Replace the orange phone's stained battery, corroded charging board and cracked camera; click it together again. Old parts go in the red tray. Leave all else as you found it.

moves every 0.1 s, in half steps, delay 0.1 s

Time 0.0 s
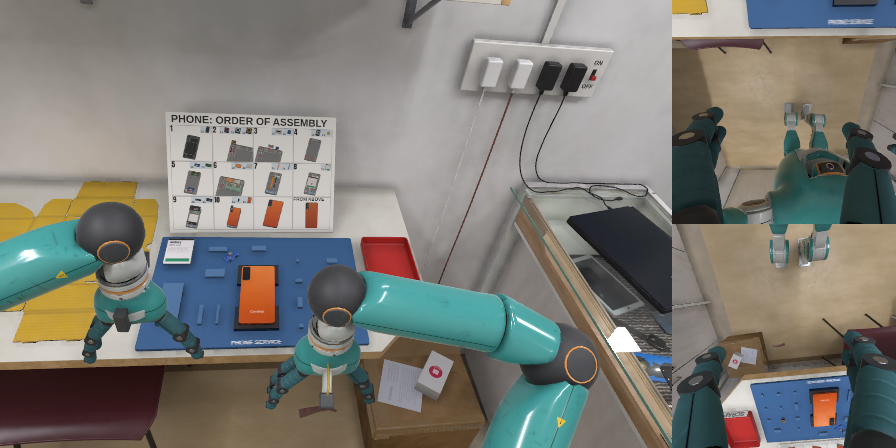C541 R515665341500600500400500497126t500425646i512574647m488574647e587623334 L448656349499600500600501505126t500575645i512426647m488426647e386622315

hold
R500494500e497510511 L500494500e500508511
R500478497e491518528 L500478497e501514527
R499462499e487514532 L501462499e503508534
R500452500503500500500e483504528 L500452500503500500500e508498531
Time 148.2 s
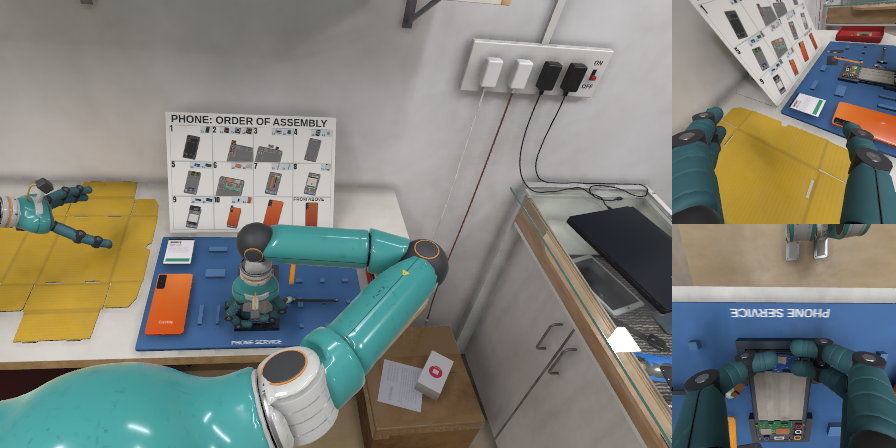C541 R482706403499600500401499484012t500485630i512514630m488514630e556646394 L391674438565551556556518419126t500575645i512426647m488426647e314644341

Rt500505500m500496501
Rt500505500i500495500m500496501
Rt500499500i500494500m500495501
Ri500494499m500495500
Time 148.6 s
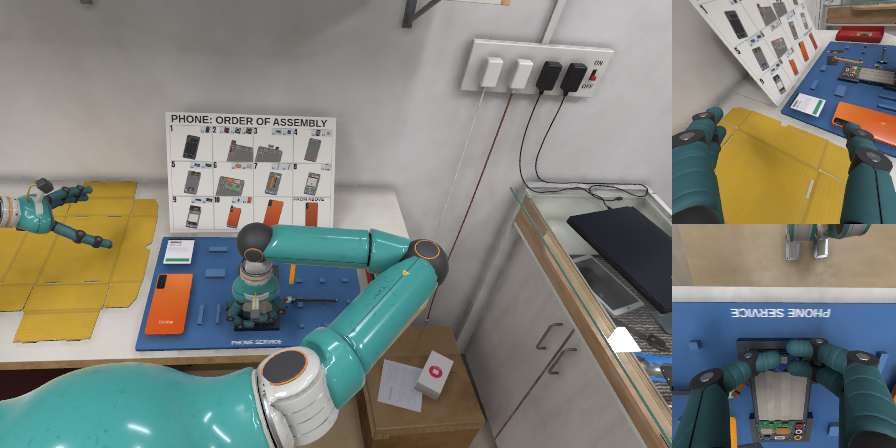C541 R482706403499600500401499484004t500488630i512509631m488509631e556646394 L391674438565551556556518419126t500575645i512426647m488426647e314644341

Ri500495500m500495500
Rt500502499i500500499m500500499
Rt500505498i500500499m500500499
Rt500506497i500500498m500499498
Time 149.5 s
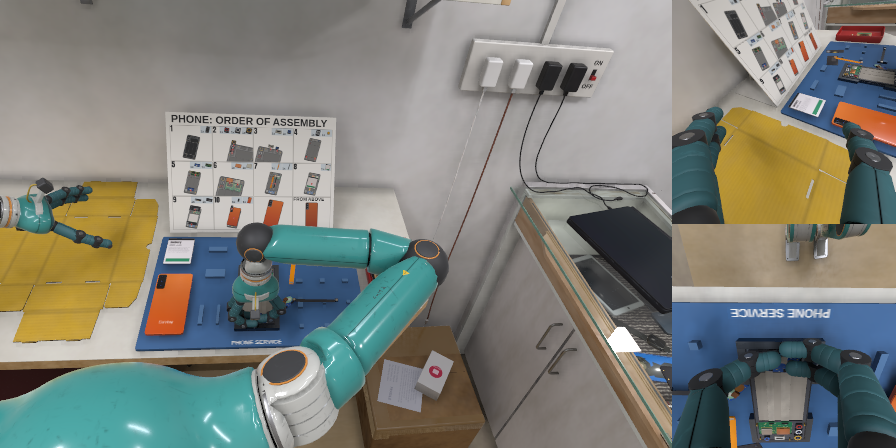C541 R482706403499600500401499484000t500489629i512504628m488509631e556646394 L391674438565551556556518419126t500575645i512426647m488426647e314644341

R500476500
R500474500
R500476500
R500486500
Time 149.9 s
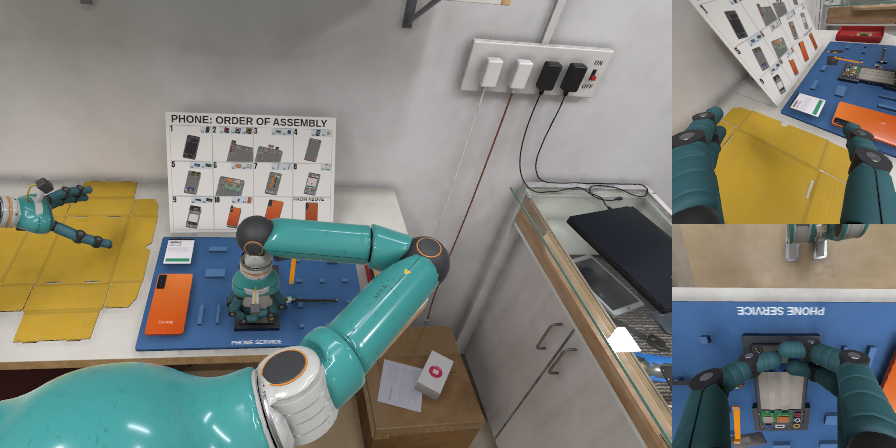C541 R482701403499600500401499484000t500489629i512503628m488509631e556644394 L391674438565551556556518419126t500575645i512426647m488426647e314644341

Rt500505498i500499500m500493496
hold
hold
hold
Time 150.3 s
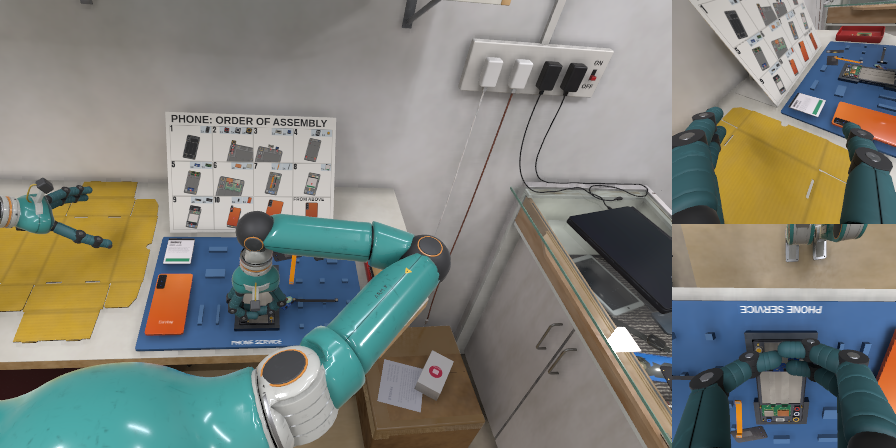C541 R482699403499600500401499484000t500489630i512502628m488509631e556643394 L391674438565551556556518419126t500575645i512426647m488426647e314644341

R503510500500488497500
R507518501500480497500
R506514500500486500500
hold
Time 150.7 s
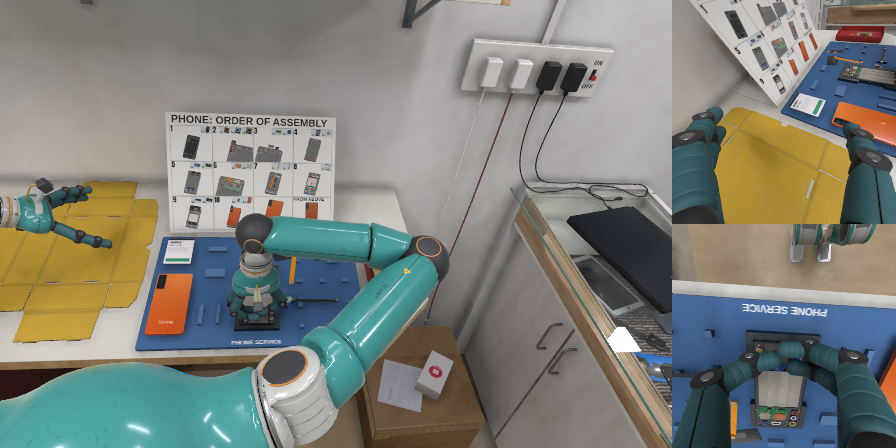C541 R483702403501600500403501476000t500489630i512502628m488509631e557644394 L391674438565551556556518419126t500575645i512426647m488426647e314644341

hold
hold
hold
R501510501501500510500
R503520500500498520500t500504498m500494497
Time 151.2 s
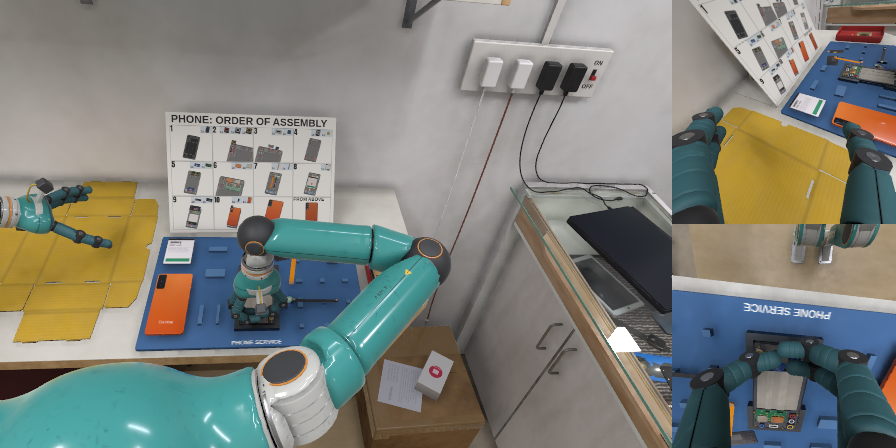C541 R483702403499600500403499475000t500489630i512502628m488509631e558644392 L391674438565551556556518419126t500575645i512426647m488426647e314644341

R504520499499500516500i500501501
R501514499500500508500
R499510501t500503498
R499508501m500495497
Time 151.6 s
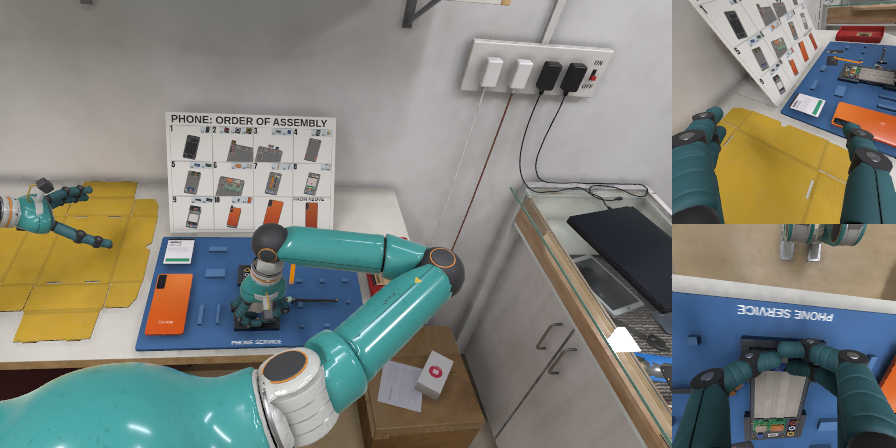C541 R483706403490599500404490474000t500489630i512503629m488509632e562645389 L391674438565551556556518419126t500575645i512426647m488426647e314644341

R500506500t500501500m500498499
Rt500499500m500501500
Rt500497500i500502500m500502500
Rt500496500i500504500m500504500
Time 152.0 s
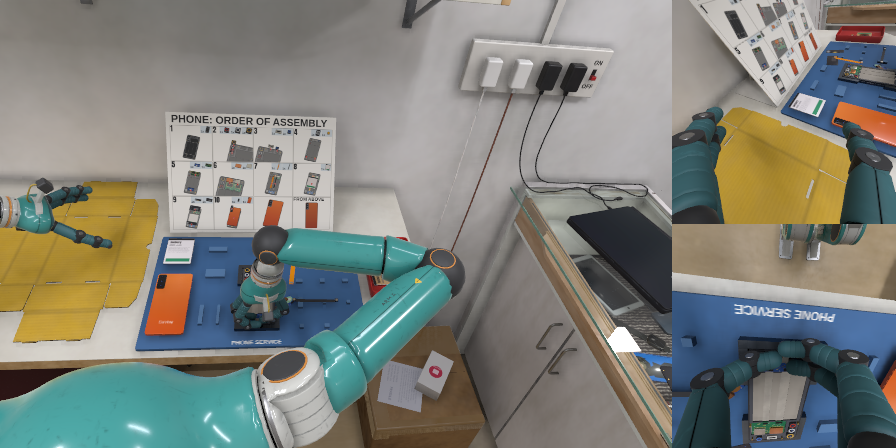C541 R483707403489599500404490474000t500489630i512503629m488509632e562645389 L391674438565551556556518419126t500575645i512426647m488426647e314644341

Rt500494501i500505500m500505500
Rt500494501i500509501m500505500
Rt500494500i500508501m500503499
Rm500501499
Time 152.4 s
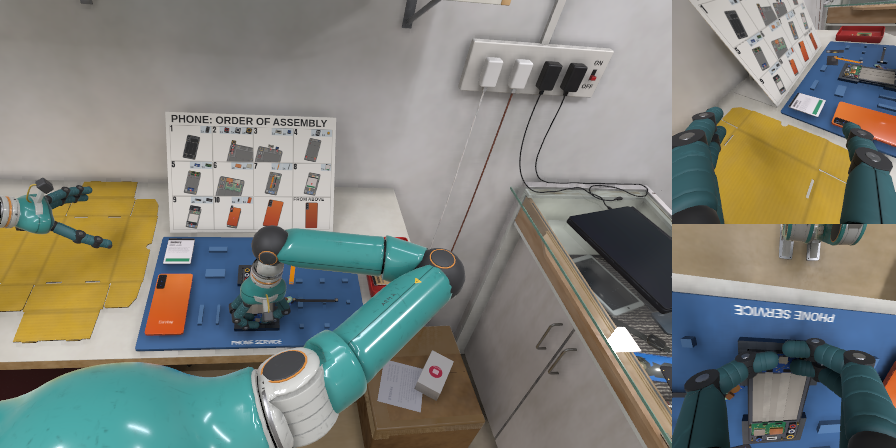C541 R483707403490599500404490474011t500485629i512510630m488515631e562645389 L391674438565551556556518419126t500575645i512426647m488426647e314644341

Rt500496501
R500500500
R500492500
R500484500t500500501
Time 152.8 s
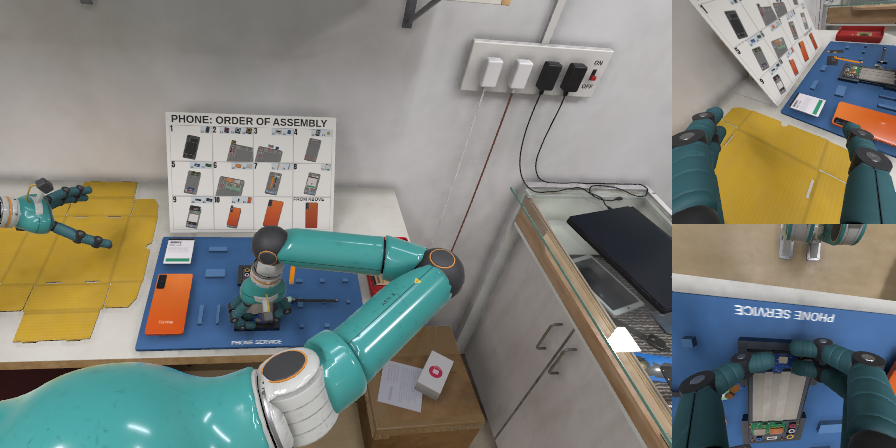C541 R483707403490599500404490474015t500482629i512514630m488515631e562645389 L391674438565551556556518419126t500575645i512426647m488426647e314644341

R494480503t500504499i500499499m500498499
R490478504497500500500t500506498i500498499m500497499
R486478506496500499500t500502500i500500501m500499500
R484480504497500497500t500502499i500499500m500499499
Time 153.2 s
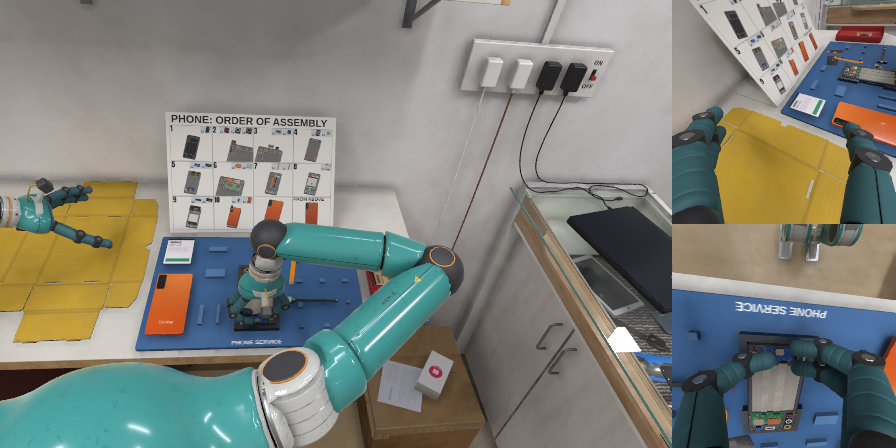C541 R482702403490599499404490474011t500485628i512513629m488513630e560644390 L391674438565551556556518419126t500575645i512426647m488426647e314644341

R489488503t500500501i500501501m500501501
hold
Rm500501501
hold
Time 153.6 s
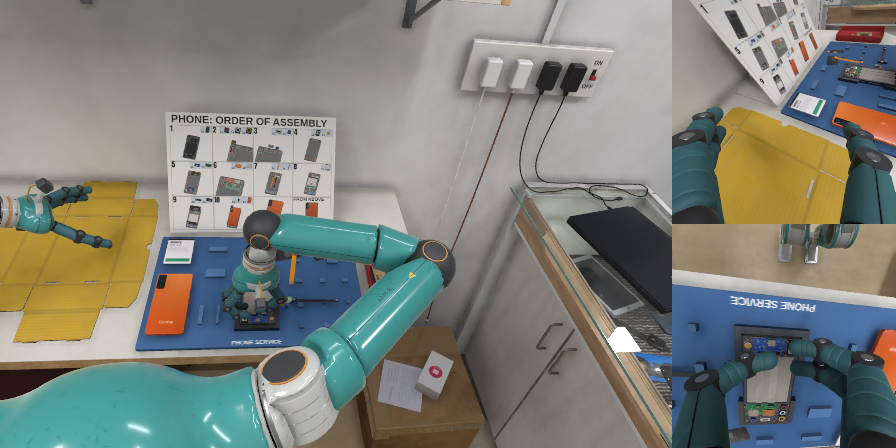C541 R480700404491600498404491475011t500485629i512513631m488514631e558644392 L391674438565551556556518419126t500575645i512426647m488426647e314644341

hold
R503512500
R503522500497500500500
R500522500
R499518501
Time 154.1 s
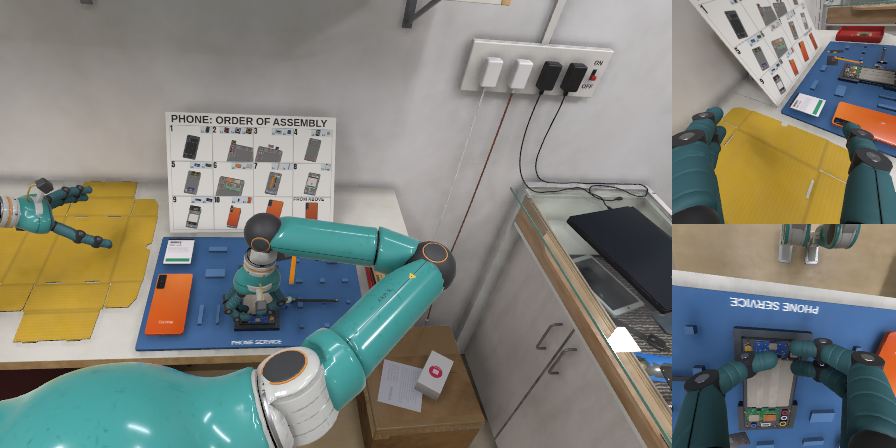C541 R480702404491600497404490475011t500485629i512513631m488514631e559645392 L391674438565551556556518419126t500575645i512426647m488426647e314644341

R500514500
R500510500
R500510500
R500510500
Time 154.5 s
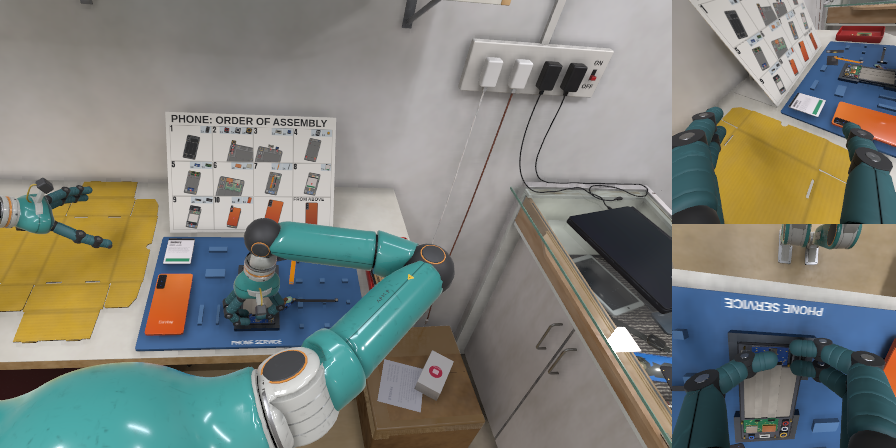C541 R480706404491600497404490475011t500485629i512513631m488514631e559647392 L391674438565551556556518419126t500575645i512426647m488426647e314644341

R500510500
R500512500
R500514500
R499516499t500498503
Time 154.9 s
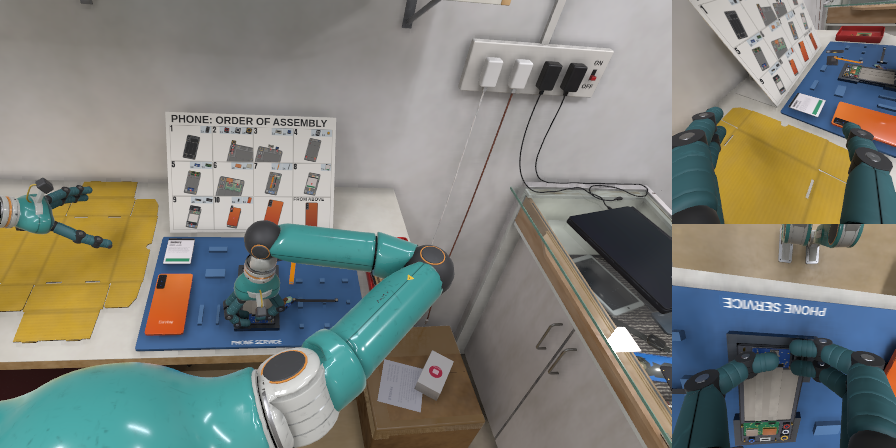C541 R480707404491600497404491475010t500487627i512513631m488514631e559648392 L391674438565551556556518419126t500575645i512426647m488426647e314644341

R499516499t500497504
R499512499t500497505
R499506499t500496506e500496500
R499500499m500501501
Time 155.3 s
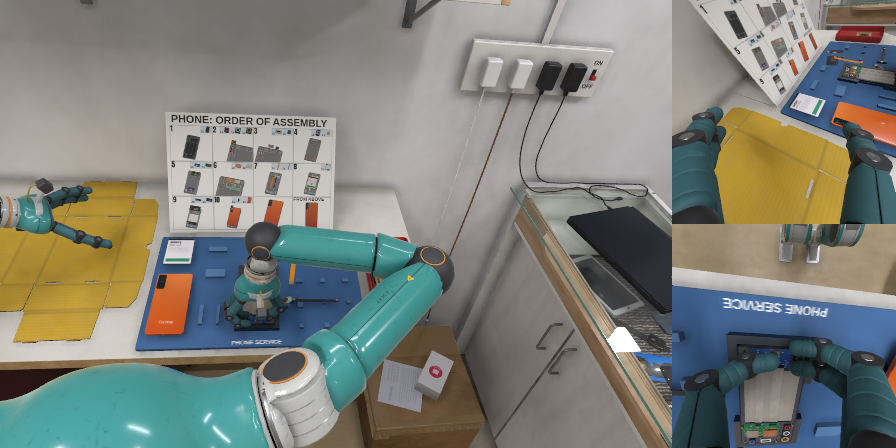C541 R480707404491600497404491475009t500487627i512513631m488513630e559647392 L391674438565551556556518419126t500575645i512426647m488426647e314645341

R499494499t500495506
R500490500
R500484500
R500478500
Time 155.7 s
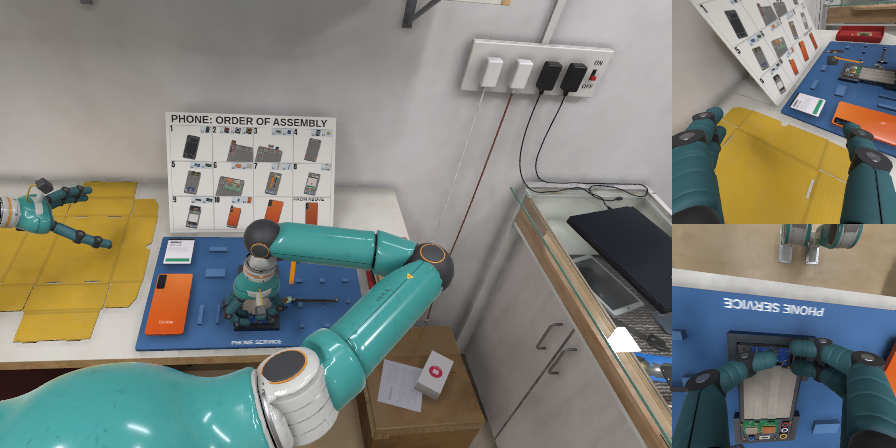C541 R480705404491600497404491475014t500483632i512513631m488514631e559646392 L391674438565551556556518419126t500575645i512426647m488426647e314644341

R500474500t500502498
R500476500t500503497
R500486500
hold
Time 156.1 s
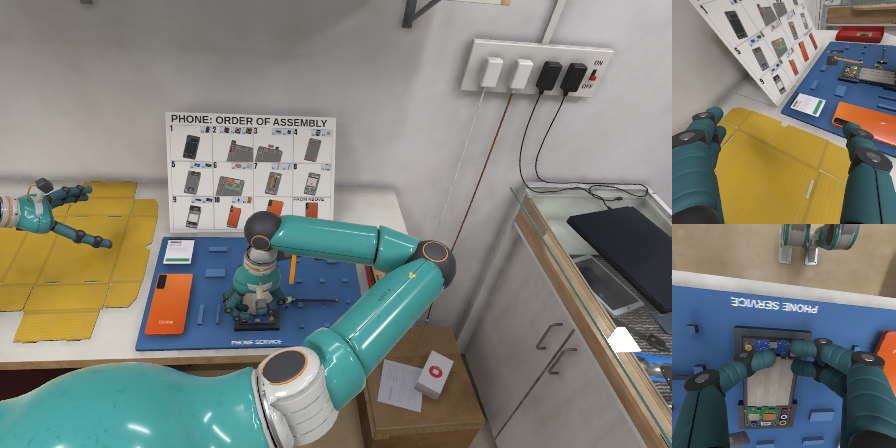C541 R480700404491600497404490475013t500484631i512513631m488514631e559644392 L391674438565551556556518419126t500575645i512426647m488426647e314644341

R500500500
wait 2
R516498510500528500500t500499499i500502500m500501500
R534498520497556500500
R544498524497570500500i500501500
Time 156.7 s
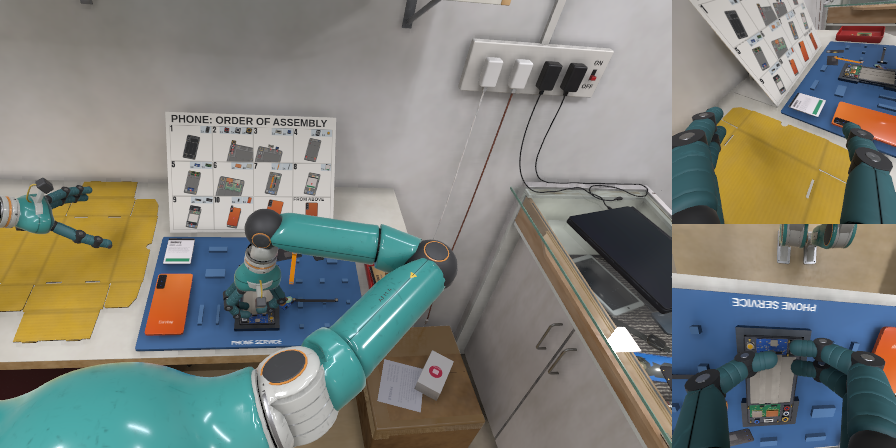C541 R482699405490600498401490489013t500485630i512514631m488514631e562642389 L391674438565551556556518419126t500575645i512426647m488426647e314644341

R545498526497576497500
R547498527497580497500
R547498527497580497500
R548498526497580497500e518480470
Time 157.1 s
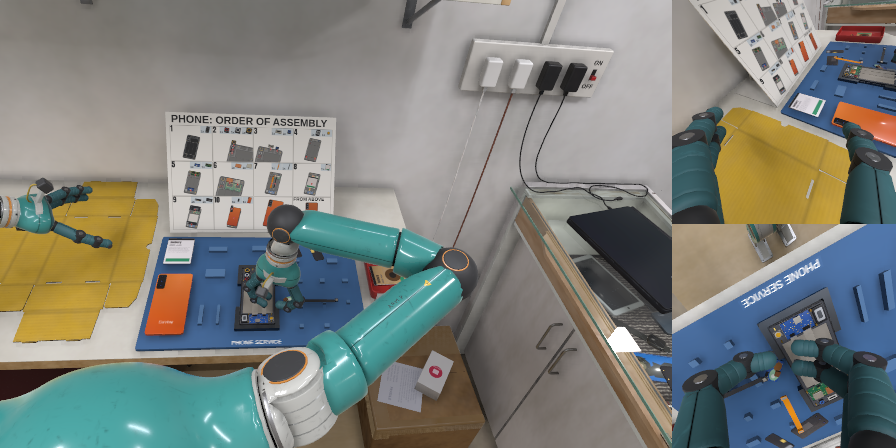C541 R493699411491600501412492546014t500484629i512515631m488515631e567639382 L391674438565551556556518419126t500575645i512426647m488426647e314644341

R548498526496580496500e513480476
R547498527497580494500
R547500527497578494500
R547500527496576493500
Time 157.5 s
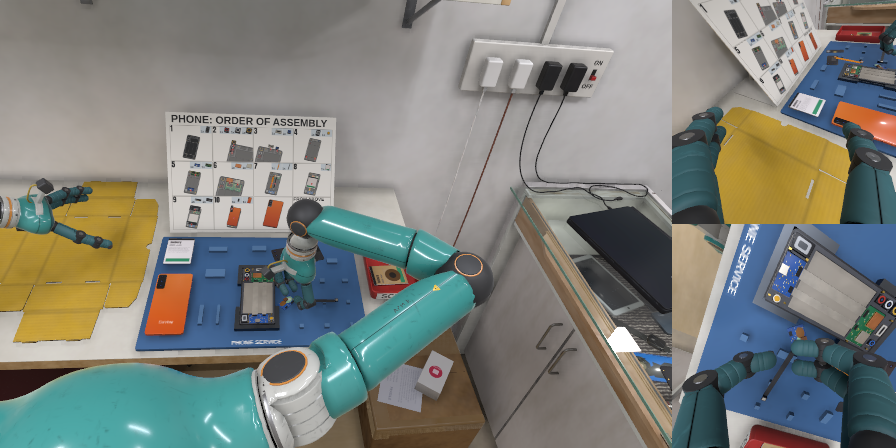C541 R502699416495600503447495585014t500484629i512515631m488515631e570637378 L391674438565551556556518419126t500575645i512426647m488426647e314645341

R542506526496570493500
R535516521499542496500
R525520514500514500500
R513514507500502500500
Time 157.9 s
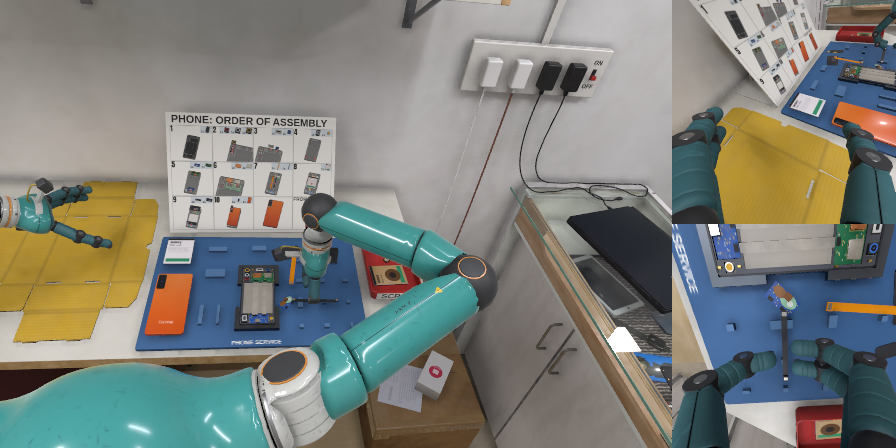C541 R512701422500600501493499600014t500484629i512515631m488515631e571637376 L391674438565551556556518419126t500575645i512426647m488426647e314645341

hold
hold
hold
hold
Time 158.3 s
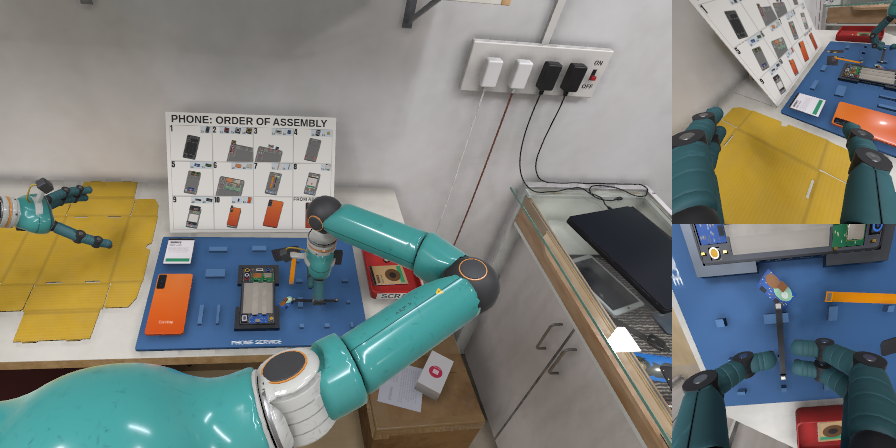C541 R513702422500600501493499600014t500484629i512515631m488515631e571637376 L391674438565551556556518419126t500575645i512426647m488426647e314645341

R501512499
R501524499
R501526499
R500522500
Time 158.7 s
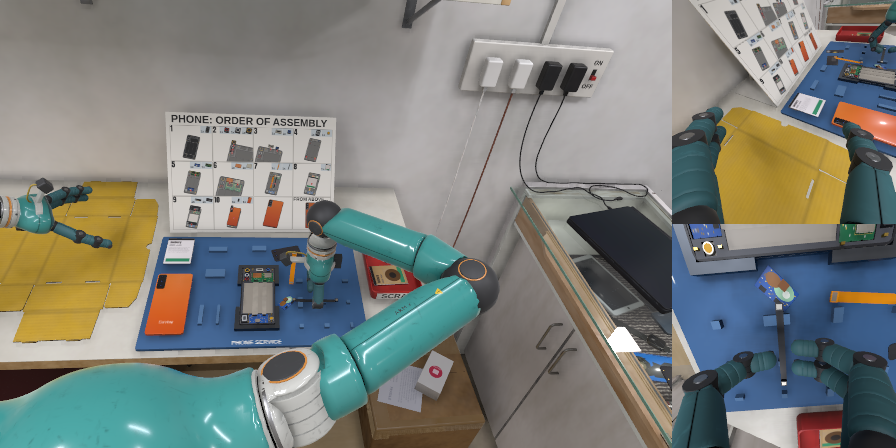C541 R513706422501600501493499600014t500484629i512515631m488515631e571638376 L391674438565551556556518419126t500575645i512426647m488426647e314645341

R500516500
R500510500
R500506500
hold
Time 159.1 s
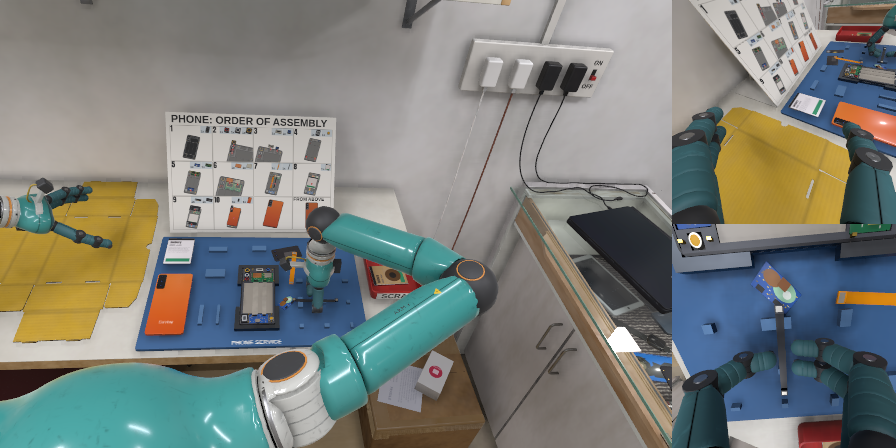C541 R513709422501600501493499600014t500484629i512515631m488515631e571639376 L391674438565551556556518419126t500575645i512426647m488426647e314645341

hold
Rt500504500i500496500m500496500
Rt500505500i500495500m500495500
Ri500495500m500495500
Rt500504500i500495500m500495500
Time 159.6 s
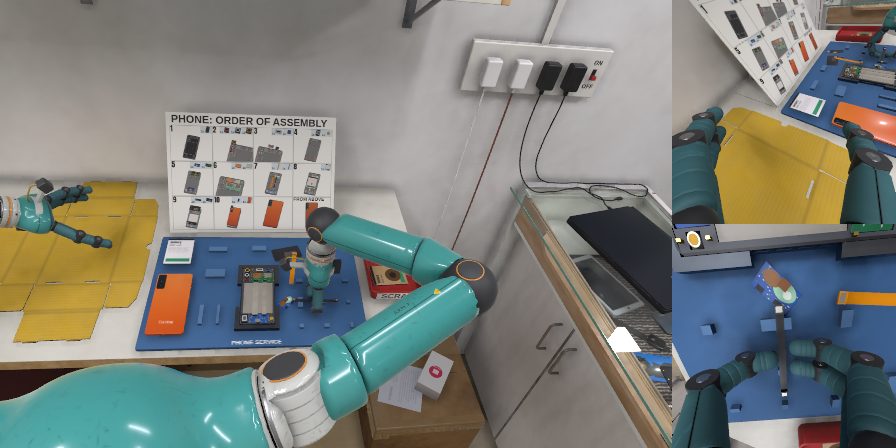C541 R513709422500600501493499600007t500488629i512511631m488511631e571639376 L391674438565551556556518419126t500575645i512426647m488426647e314645341

Ri500495500m500495500
Rt500503500i500495500m500495500
Rt500500499i500499499m500499499
Rt500502498i500498498m500498498
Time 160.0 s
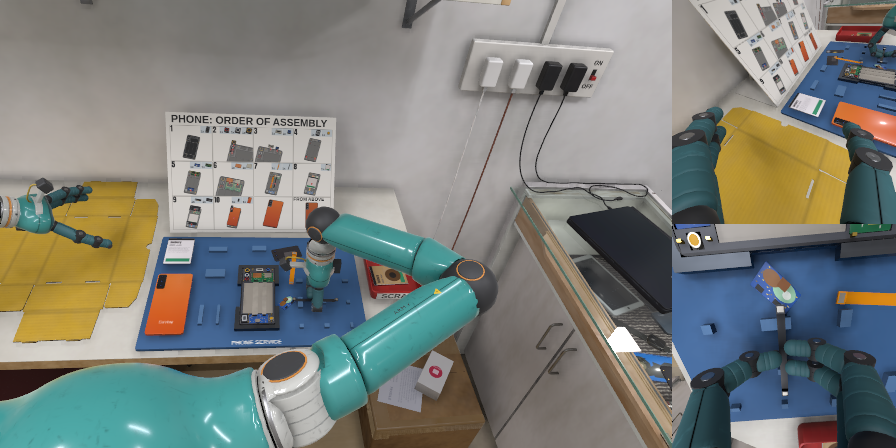C541 R513708422500600501493499600001t500489630i512508632m488508632e571639376 L391674438565551556556518419126t500575645i512426647m488426647e314645341

R501502499
Rt500503499i500498499m500498499
R500500500
R500496500
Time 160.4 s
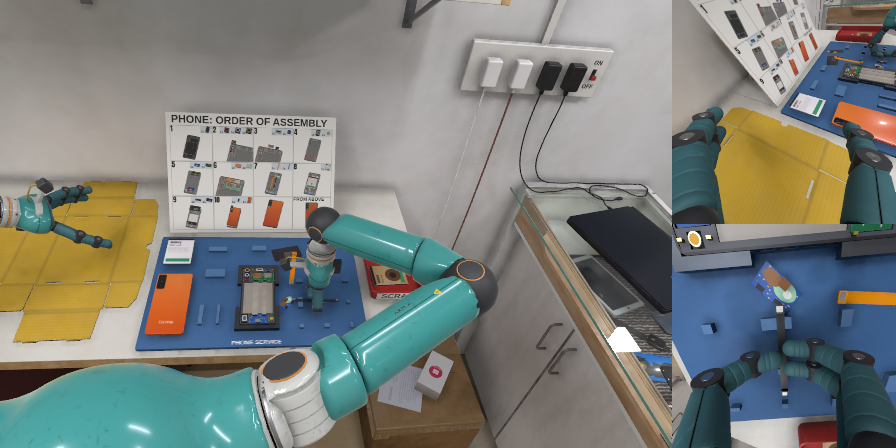C541 R513708422500600501493499600000t500491629i512507630m488507630e571639376 L391674438565551556556518419126t500575645i512426647m488426647e314645341

R500488500i500498499m500498499
R500482500
R500478500m500497499
R500476500
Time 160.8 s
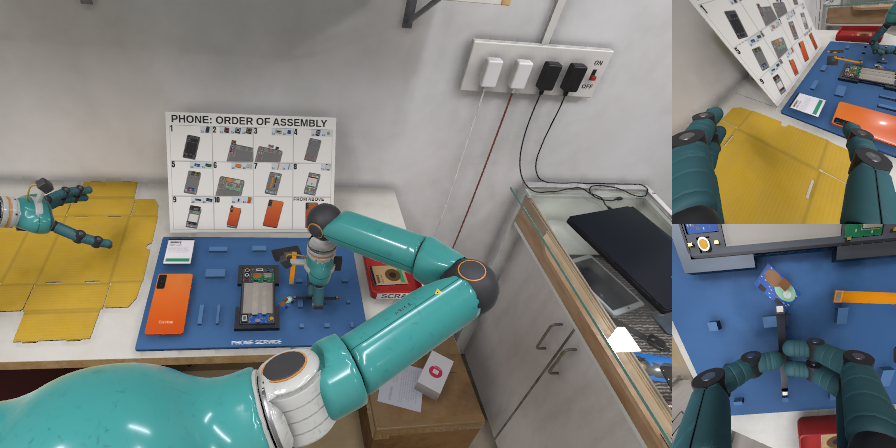C541 R513705422500600501493499600000t500491629i512507630m488507630e571638376 L391674438565551556556518419126t500575645i512426647m488426647e314645341

R500478500
R501486501
hold
hold
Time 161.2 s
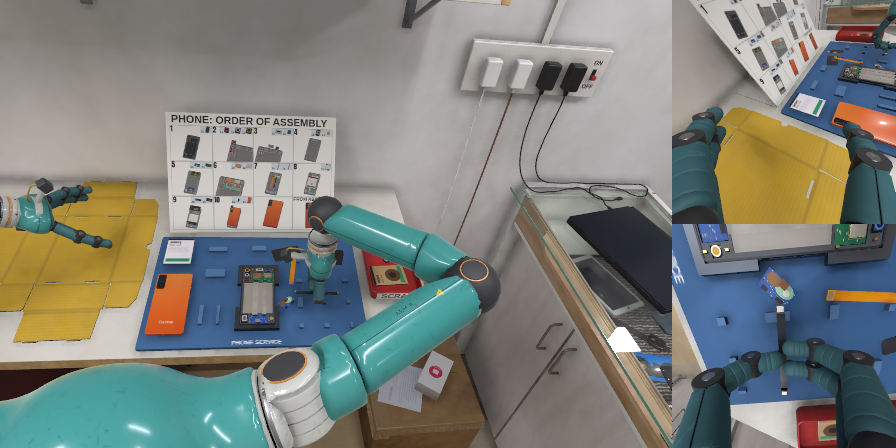C541 R513702422500600501493499600000t500491629i512507630m488507630e571637375 L391674438565551556556518419126t500575645i512426647m488426647e314645341

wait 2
R494486500500506500500
R486472500500518500500
R473478499500544500500
R462492498500568500500
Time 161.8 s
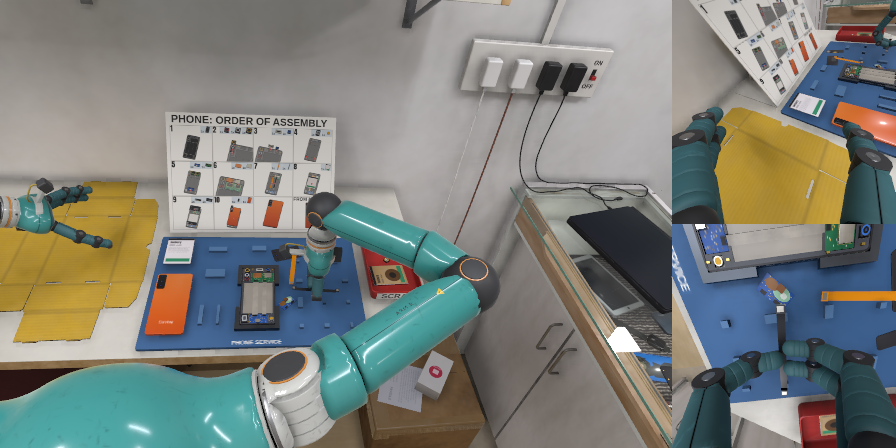C541 R512699422500600501499499600000t500491629i512507630m488507630e571636376 L391674438565551556556518419126t500575645i512426647m488426647e314645341

R456498498500580500500e479506532
R453500498500582500500e473504535
R453500498500582500500
R455502497499582501500
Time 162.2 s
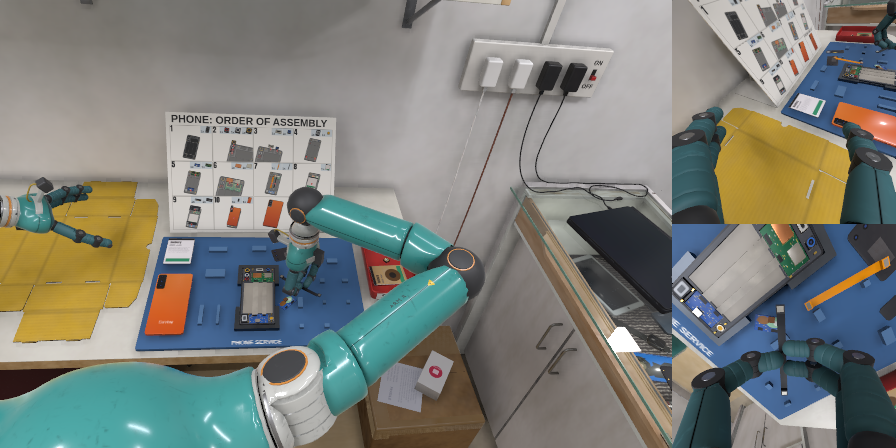C541 R501698422502600501559498581000t500491629i512507630m488506630e564639385 L391674438565551556556518419126t500575645i512426647m488426647e314645341

R453500498501582501500
R453502498500580500500
R456506498499572501500
R462514498499558501500
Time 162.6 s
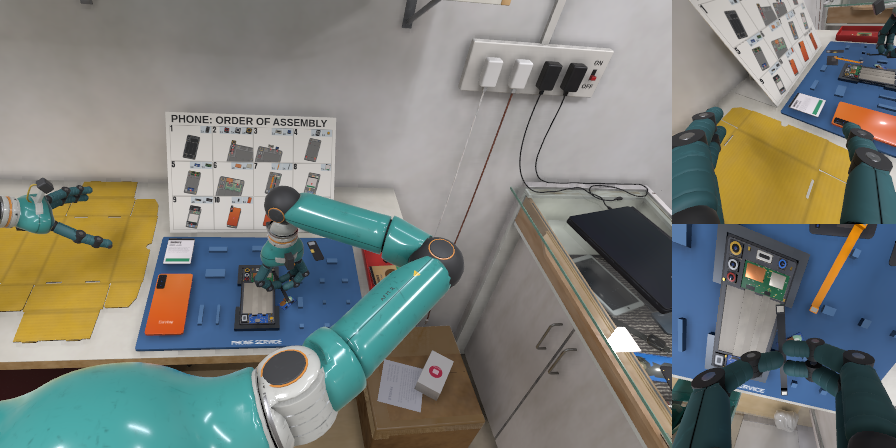C541 R491698421502600500595498532000t500491629i512507630m488506630e558641392 L391674438565551556556518419126t500575645i512426647m488426647e314645341

R470522498500534500500
R476526499e486508514
R487518499
hold
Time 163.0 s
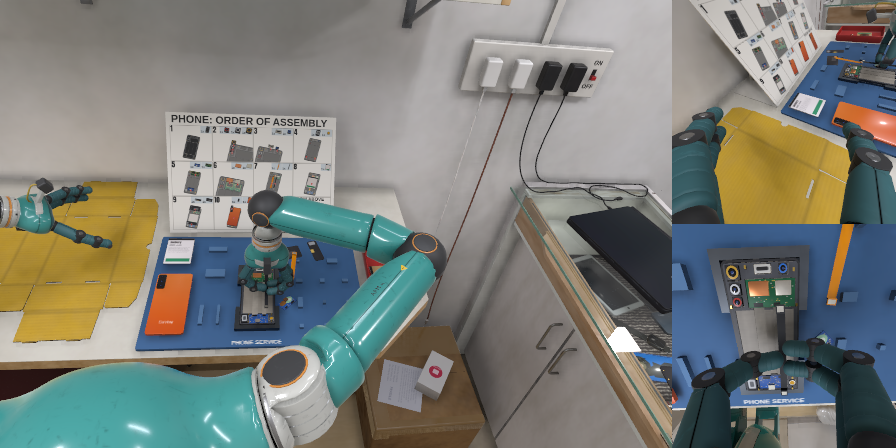C541 R485702421502600500599498511000t500491629i512507630m488506630e554643396 L391674438565551556556518419126t500575645i512426647m488426647e314644341

hold
R500500500
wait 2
R500512500
R500522500
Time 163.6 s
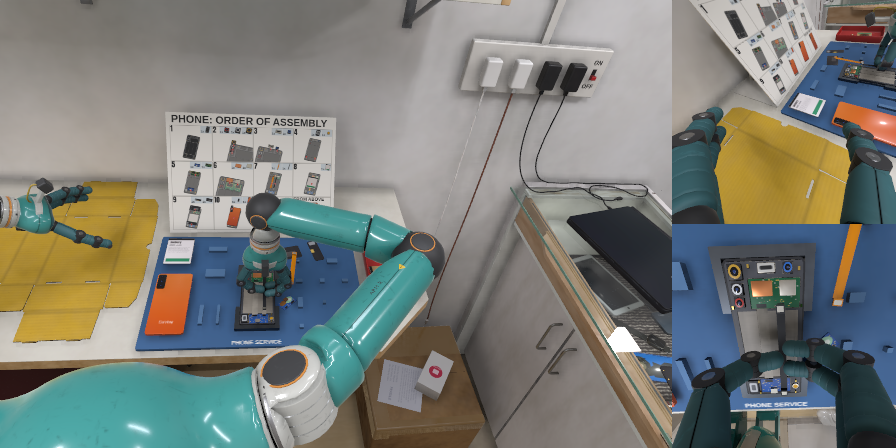C541 R485703421502600500599498512000t500491629i512507630m488506630e554644396 L391674438565551556556518419126t500575645i512426647m488426647e314644341

R500520500
R500514500501502501500
R500510500
R500508500500500500500i500497499
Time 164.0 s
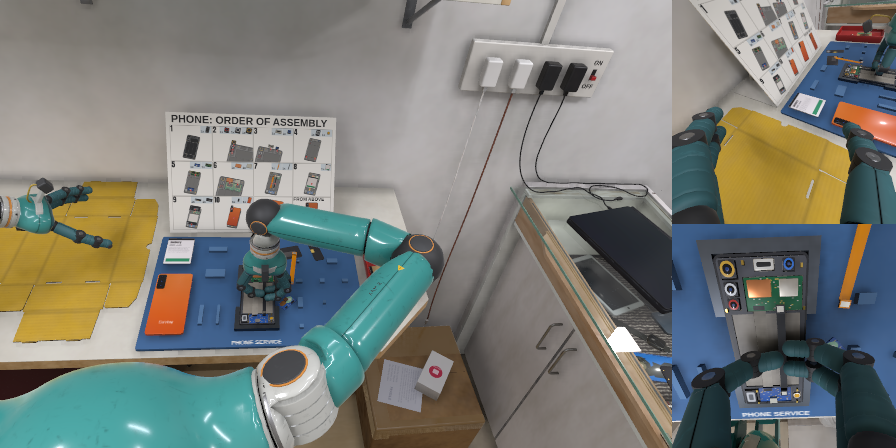C541 R485707421501600500599499511000t500491629i512507630m488506630e554645396 L391674438565551556556518419126t500575645i512426647m488426647e314644341

Rt500500499i500500499m500500499
R500502500t500497500i500504500m500505500
Rt500494501i500507501m500508501
Rt500493501i500508501m500508501
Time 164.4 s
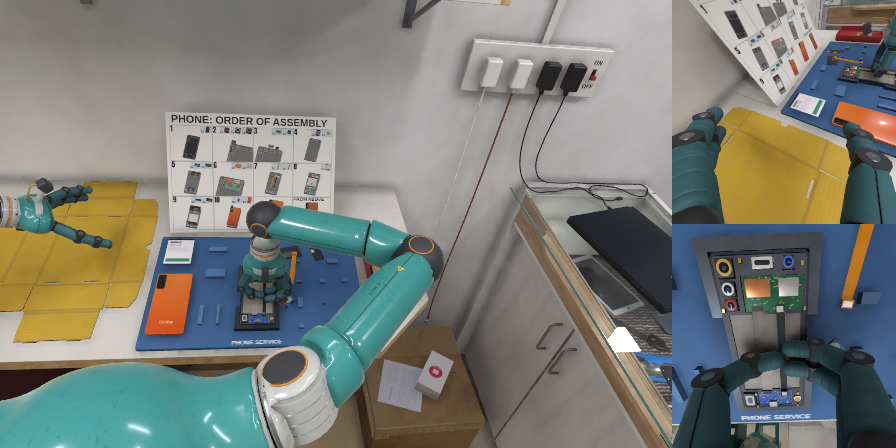C541 R485708421501600500599499511001t500490628i512508629m488508629e554645396 L391674438565551556556518419126t500575645i512426647m488426647e314644341

Rt500494501i500507501m500507501
Rt500496501i500506501m500506501
hold
Rm500504502
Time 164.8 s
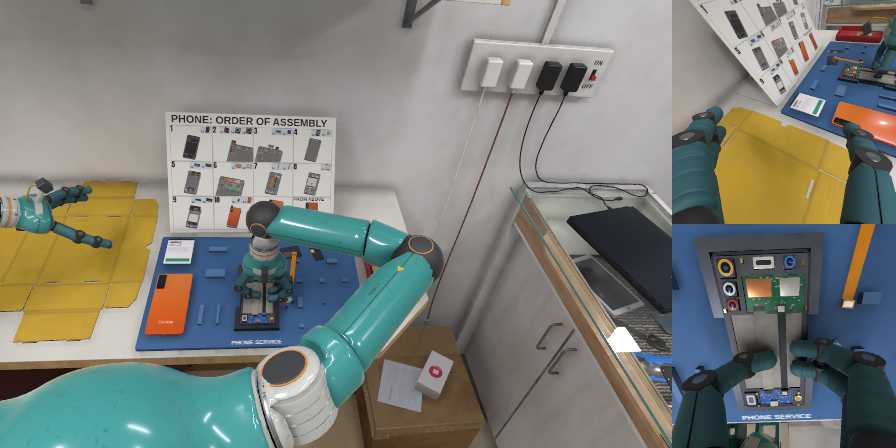C541 R485708421501600500599499511014t500483629i512515630m488515630e554645396 L391674438565551556556518419126t500575645i512426647m488426647e314644341

R503496500
R503488500t500504500i500499501m500499501
R501482501t500506500i500496501m500496501
R500480500i500495500m500495500
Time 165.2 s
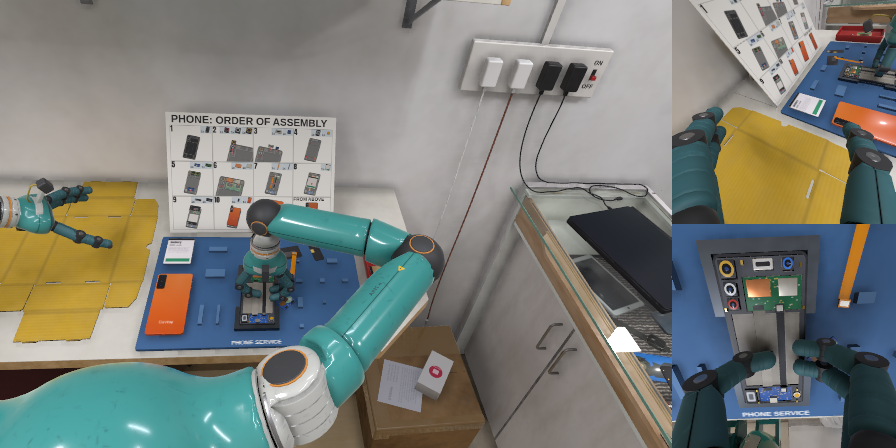C541 R485706421501600500599499511014t500485630i512516631m488516631e554645396 L391674438565551556556518419126t500575645i512426647m488426647e314645341

R501480499t500504500i500495500m500495500
R501480499t500503500i500494500m500494500
R501486499t500503500i500495500m500494500
Rt500504500i500494500m500494500
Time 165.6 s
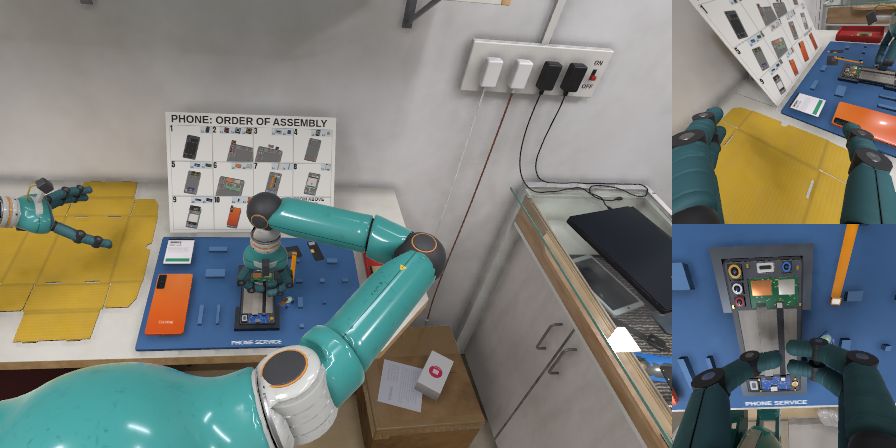C541 R485702421501600500599499511002t500490630i512509631m488509631e555643395 L391674438565551556556518419126t500575645i512426647m488426647e314644341

Rt500504500
Rt500500499i500499499m500498499
Rt500502498i500497498m500497498
Rt500503498i500497498m500497498
hold
Rt500501500i500499500m500499500
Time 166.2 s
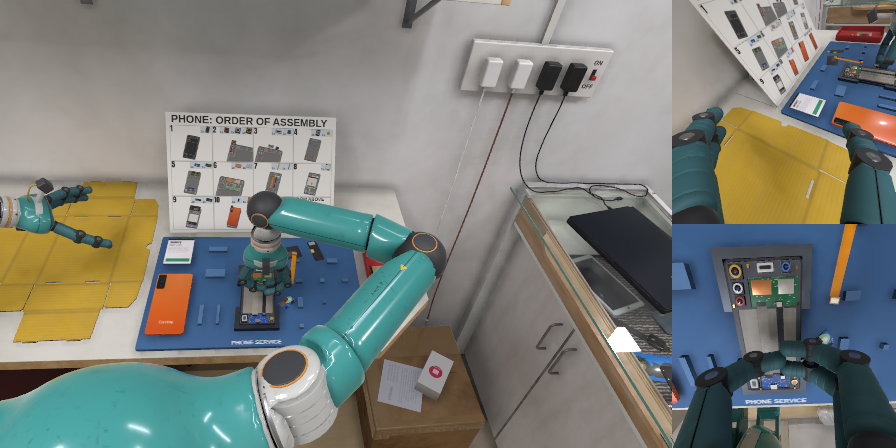C541 R485701421501600500599499511000t500494629i512504630m488503630e555643395 L391674438565551556556518419126t500575645i512426647m488426647e314644341

R500502500
R500512500
R500522500
R500522500
R499518501
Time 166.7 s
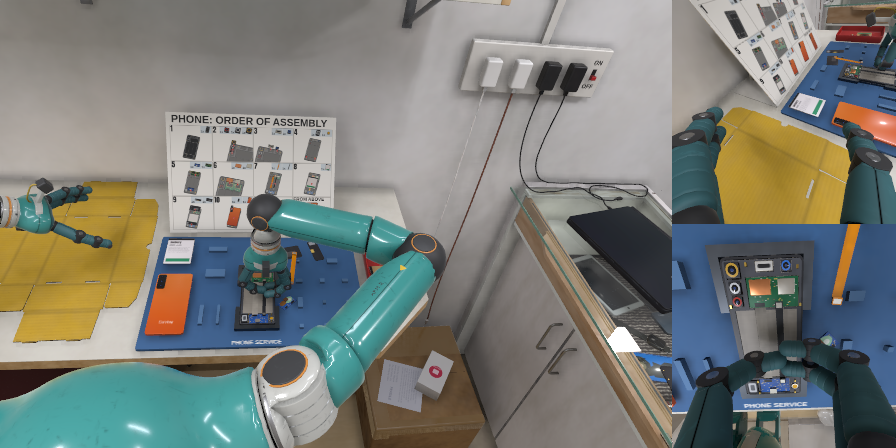C541 R485704421501600500599499511000t500494629i512504630m488504630e555644395 L391674438565551556556518419126t500575645i512426647m488426647e314644341

R499514501
R500510500
R500510500
R500510500
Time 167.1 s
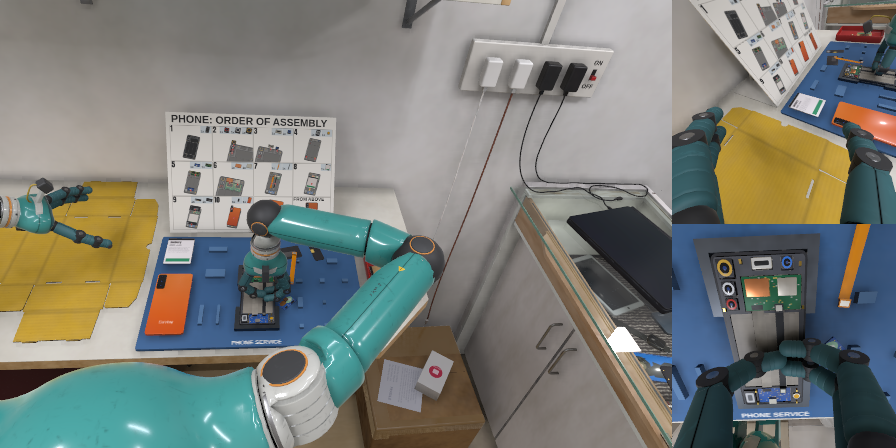C541 R485707421501600500599499511000t500494629i512504630m488504630e555646396 L391674438565551556556518419126t500575645i512426647m488426647e314644341

R500510500t500503498i500497498m500497498
R500514500t500507495i500494496m500494496
R500514500499498499500t500511493i500491495m500491495
R500510500
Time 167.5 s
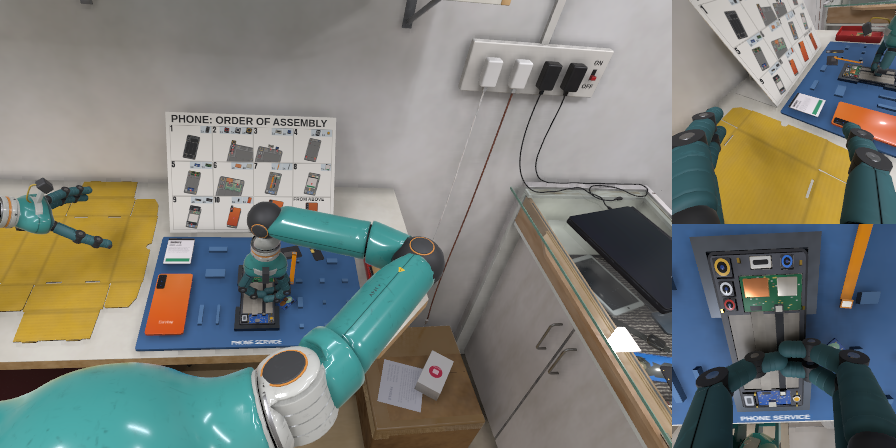C541 R485708421501600501599499511000t500496627i512502628m488502628e554646396 L391674438565551556556518419126t500575645i512426647m488426647e314644341

R500502500
R500492500t500508495
R500484500t500507496i500494497m500494497
R500476500t500505497i500495498m500495498
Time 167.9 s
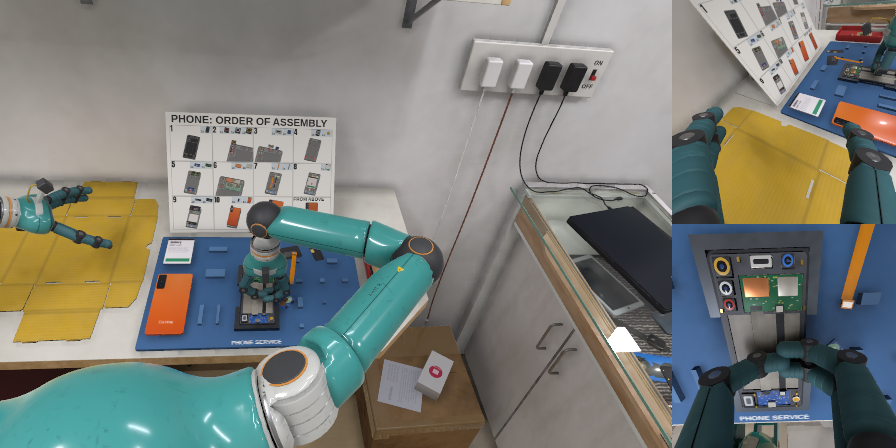C541 R485707421502600500599498512000t500497627i512501629m488501629e554645396 L391674438565551556556518419126t500575645i512426647m488426647e314645341

R501472499t500505497i500496498m500496498
R500472500t500505497
R500482500t500502499i500498499m500498499
Rt500499500i500501500m500501500
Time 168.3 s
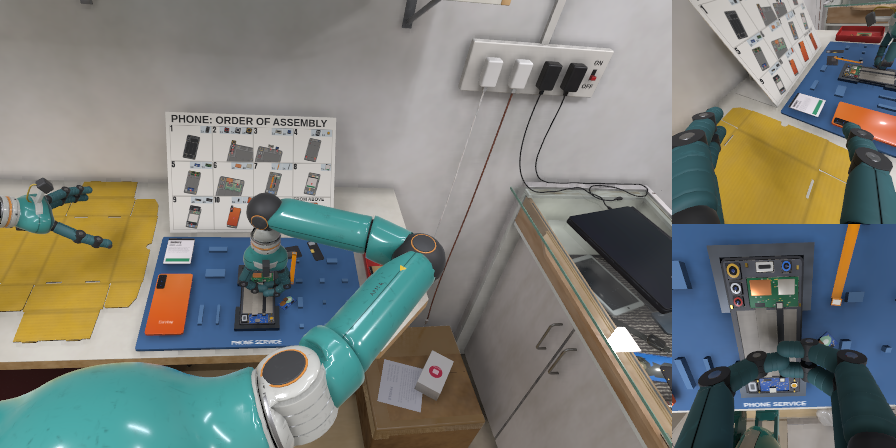C541 R485701421502600500599498512000t500496628i512502629m488502629e554643396 L391674438565551556556518419126t500575645i512426647m488426647e314644341

Rt500498501i500502501m500502501
hold
hold
Rt500501500i500499500
R501494507t500499500i500501500m500501500
